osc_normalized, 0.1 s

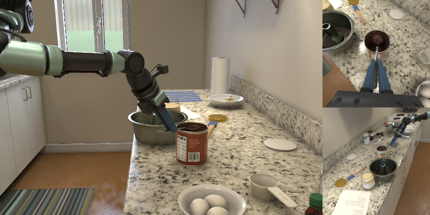R 400 273 1041, 7 58 -81, 100 -9 1, 9. Camera 937 -353 1319, -65 71 -26, 74 68 0

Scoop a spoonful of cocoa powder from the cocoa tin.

[-0.004, -0.015, 0.004, 0.091, -0.015, -0.002, 1.00]
